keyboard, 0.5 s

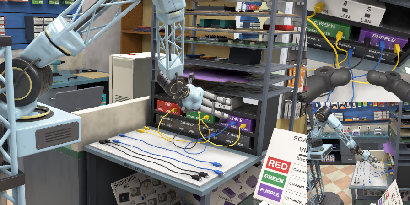R 218 375 1514, 53 54 65, 82 -13 -56, 22, tips 0 -24 158, 30 119 162, 0 22 160, -30 123 159. Base. Camera 579, 1 23 97, 100 -3 0

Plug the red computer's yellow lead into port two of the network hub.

> a27 r13 w20 i2 q14 l13
